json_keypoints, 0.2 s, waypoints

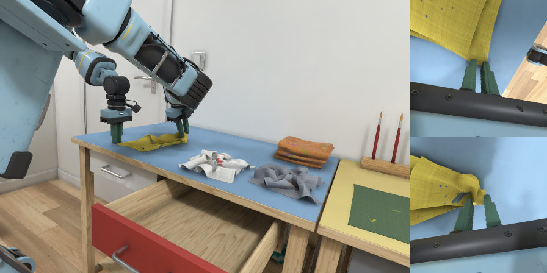R 638 -96 826, 33 -6 -94, 93 -15 34, 20. L 433 74 794, 0 0 -100, -100 -1 0, 10. Base. Camera -199 -667 1058, 85 47 -23, 50 -86 9
{"right": {"points": [598.2, -89.3, 938.9, 619.6, -92.9, 819.2, 656.5, -98.9, 832.6]}, "left": {"points": [432.2, 74.1, 913.6, 417.8, 73.4, 793.5, 447.6, 73.8, 793.7]}, "base": [0.0, 0.0, 0.000]}

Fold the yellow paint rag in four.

{"right": {"points": [601.0, -89.6, 938.8, 618.1, -92.6, 817.5, 664.2, -100.1, 834.3]}, "left": {"points": [432.1, 74.0, 912.8, 417.7, 73.3, 792.8, 447.6, 73.9, 792.9]}, "base": [0.0, -0.4, 0.000]}
